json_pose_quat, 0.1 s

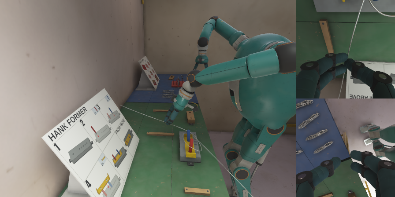R 300 -222 191, 0 0 -100, -94 34 0, 16, tips 0 -17 145, 12 16 147, -12 16 147. L 515 396 109, 46 -8 -88, 6 100 -6, 0, tips 0 7 144, 12 -5 144, -12 -5 144. Base. Camera 488 1163 494, 14 -93 -33, -99 -14 -3
{"right": {"position": [0.300, -0.222, 0.191], "rotation": [0.001, -0.573, 0.819, 0.002], "gripper": 0.016, "thumb": [0.000, -0.017, 0.145], "index": [0.012, 0.016, 0.147], "middle": [-0.012, 0.016, 0.147]}, "left": {"position": [0.515, 0.396, 0.109], "rotation": [0.240, 0.025, 0.970, -0.035], "gripper": 0.000, "thumb": [0.000, 0.007, 0.144], "index": [0.012, -0.005, 0.144], "middle": [-0.012, -0.005, 0.144]}, "base": [0.000, 0.000, 0.000]}

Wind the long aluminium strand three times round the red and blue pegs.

{"right": {"position": [0.300, -0.222, 0.190], "gripper": 0.017, "middle": [-0.012, 0.016, 0.146]}, "left": {"position": [0.516, 0.404, 0.107], "rotation": [0.233, -0.016, 0.972, -0.025], "thumb": [0.000, 0.004, 0.143], "index": [0.012, -0.002, 0.143], "middle": [-0.012, -0.003, 0.143]}}
